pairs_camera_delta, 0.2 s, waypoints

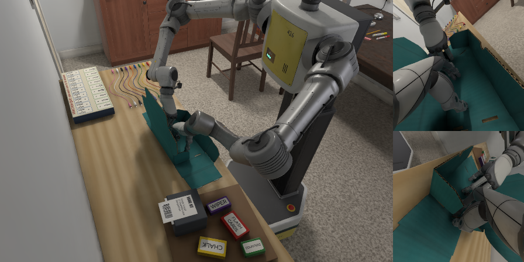R -155 -26 1310, -45 71 54, 48 70 -53, 0, tips 17 40 134, 25 53 133, 2 54 134, -11 47 60. L -68 57 1230, -16 76 63, 60 58 -55, 70, tips 11 -7 134, 25 -93 135, 7 -93 135, -11 -43 71. Base. Camera 911, 3 -72 -69

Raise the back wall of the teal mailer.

R: position x=-4 y=+5 z=+5 rotation rx=+9.2 ry=+8.9 rz=-6.9 thumb thumb_x=+3 thumb_y=+30 thumb_z=-13 index index_x=-2 index_y=-9 index_z=-4 middle middle_x=+4 middle_y=-12 middle_z=-6 ring ring_x=+0 ring_y=-1 ring_z=+0 | L: position x=+0 y=+10 z=+5 rotation rx=-0.2 ry=+0.8 rz=+0.2 grip=-15 thumb thumb_x=+1 thumb_y=-6 thumb_z=+0 index index_x=-1 index_y=+8 index_z=+0 middle middle_x=+0 middle_y=+0 middle_z=+0 ring ring_x=+0 ring_y=+0 ring_z=+0 | base forward=+0 left=+0 turn_left=+0.0
